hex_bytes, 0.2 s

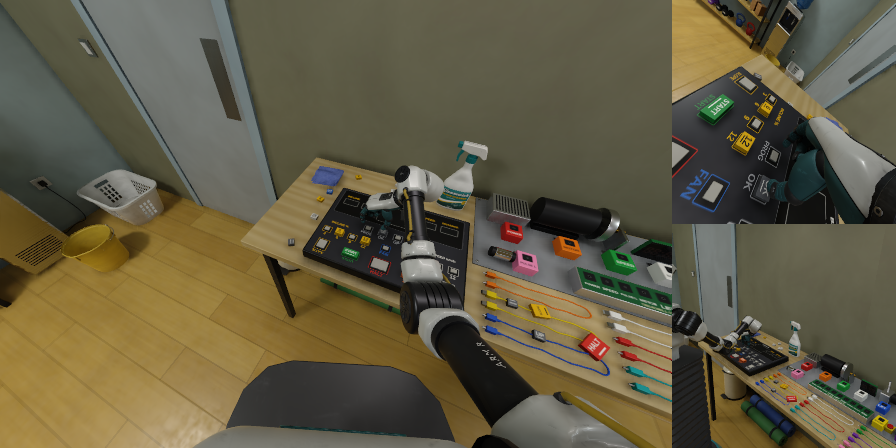R 125 572 517, -5 100 4, -91 -7 42, 36, tips 15 12 124, 15 82 126, 6 43 74, -10 40 66, -22 39 60. Base. Camera 650, 0 74 67, 100 0 0

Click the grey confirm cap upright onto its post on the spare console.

7F38077EE8008008009FF800800800800800800800800800800800800800800800800800800
